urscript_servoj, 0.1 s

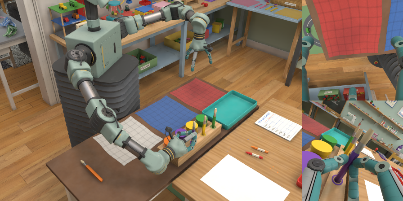R joints 71 42 -103 43 -135 -83 -7, 651 -259 112, 38 92 1, 92 -39 2, 7, tips 0 -17 146, 5 6 144, -6 6 143. L joints 105 42 -95 93 -117 116 -77, 518 231 204, 0 0 -100, 0 -100 0, 142, tips 0 82 147, 71 -41 147, -71 -41 147. Torso joints 261. Base. Camera 869 -1228 1009, -32 74 -59, 92 39 -1
servoj([1.2446, 0.7374, -1.8036, 0.7470, -2.3551, -1.4572, -0.1181]) # right
rq_move(243) # right
set_thumb([0.000, -0.017, 0.146]) # right
set_index([0.005, 0.006, 0.144]) # right
set_middle([-0.006, 0.006, 0.143]) # right
servoj([1.8358, 0.7263, -1.6577, 1.6259, -2.0357, 2.0184, -1.3425]) # left
rq_move(0) # left
set_thumb([0.000, 0.082, 0.147]) # left
set_index([0.071, -0.041, 0.147]) # left
set_middle([-0.071, -0.041, 0.147]) # left
set_torso([0.261])
set_base([0.000, 0.000, 0.0000])

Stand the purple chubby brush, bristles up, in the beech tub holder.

rq_move(255) # right
set_thumb([0.000, -0.006, 0.140]) # right
set_index([-0.002, -0.001, 0.138]) # right
set_middle([0.001, 0.000, 0.137]) # right
